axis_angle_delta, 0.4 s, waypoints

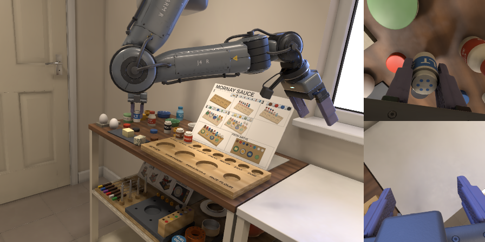R 372 -262 294, 61 -4 -79, 5 -100 9, 94. L -44 532 60, 0 0 -100, 99 -15 0, 35. Base. Camera -137 -888 453, 22 94 -27, 98 -20 9

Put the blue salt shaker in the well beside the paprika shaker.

right position: 0.0 0.0 0.0; rotation: -0.03 0.97 0.25 0.6
left position: 1.7 -8.9 1.6; rotation: 0.82 0.50 0.28 0.1; gripper: 2.6
base: 0.0 0.0 -0.1
